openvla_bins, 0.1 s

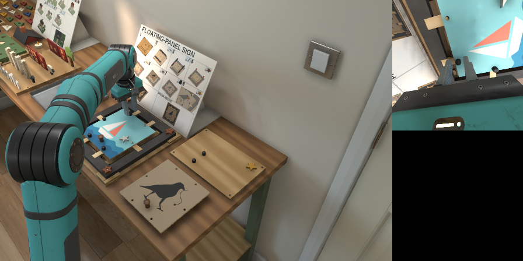R -248 -78 1256, 0 75 66, -71 46 -53, 26. Base. Camera 1642, 0 -75 -67

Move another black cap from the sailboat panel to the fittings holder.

128 129 128 128 128 128 60 128 128 128
